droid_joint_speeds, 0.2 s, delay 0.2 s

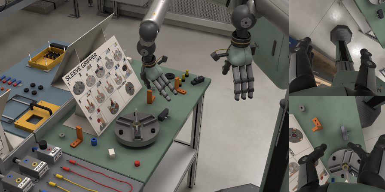R joints 108 35 -125 102 -73 16 30, 482 -248 147, -19 -10 -98, -54 84 2, 56, tips 0 -37 145, 23 102 129, 0 36 146, -23 102 129. L joints 134 38 -87 140 -80 45 -73, 311 129 400, 0 0 -100, 0 -100 0, 126, tips 0 76 145, 23 -74 147, 0 -74 147, -23 -74 147. Torso joints 832. Base. Camera 852 1096 1119, -19 -79 -59, -97 24 -1

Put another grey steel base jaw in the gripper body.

[-0.05, -0.47, -0.17, 0.18, -0.07, -0.37, -0.87, 0.34, 0.000, -0.009, 0.000, 0.000, 0.000, 0.000, 0.000, 0.009, 0.000, 0.000, 0.000, 0.000, 0.00, 0.00, 0.00, 0.00, 0.00, 0.00, 0.00, 0.00, 0.000, 0.000, 0.000, 0.000, 0.000, 0.000, 0.000, 0.000, 0.000, 0.000, 0.000, 0.000, 0.001, 0.000, 0.000, 0.00]
